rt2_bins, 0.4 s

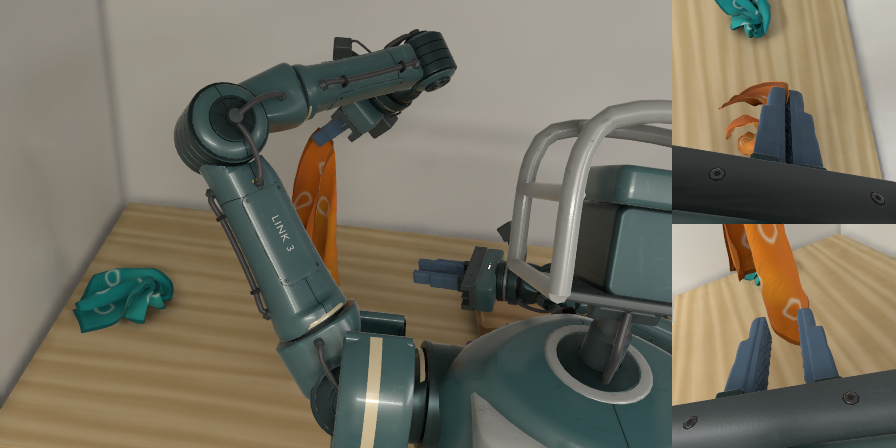R 404 119 1029, 31 93 -22, 95 -31 1, 22. L 442 301 1235, 30 62 -73, 94 -34 9, 2. Base. Camera -427 264 1675, 82 0 -57, 6 -99 8

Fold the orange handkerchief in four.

0 125 145 127 133 127 123 203 131 133 130 173 117 112 255 128 128 128
